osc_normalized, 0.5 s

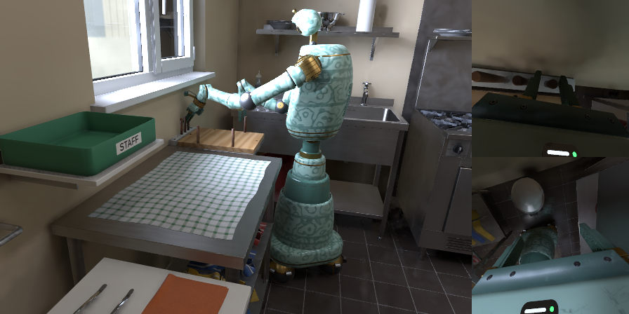R 466 -242 900, 0 0 -100, 0 -100 0, 110. L 697 140 950, 57 -5 -82, -8 -100 1, 36. Base. Camera -38 1885 1413, 23 -91 -34, -97 -26 3

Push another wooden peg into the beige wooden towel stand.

[0.000, 0.000, 0.000, 0.000, 0.000, 0.000, -1.00, 0.001, -0.003, 0.026, 0.000, 0.000, 0.000, 1.00, 0.000, 0.000, 0.000]
